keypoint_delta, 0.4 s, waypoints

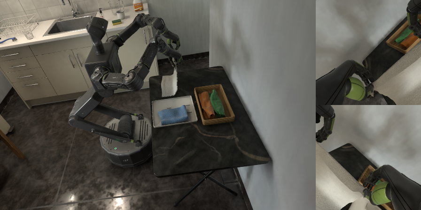R 3 785 1254, 0 100 0, 99 0 17, 2, tips 16 39 124, 24 57 125, 6 56 125, -10 43 56, -22 41 51. L 5 784 1465, -1 100 1, -99 -1 14, 1, tips 16 -39 123, 24 -56 125, 6 -55 124, -10 -43 56, -22 -42 51. Base. Camera 1029, -10 66 74, 99 15 0

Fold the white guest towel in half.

R531530499506501502497501500t500512495i499493497m500493497r500500500l501500500 L531531501505500498496500500t501489496i498508497m499504498r500500500l501500500 B500500500
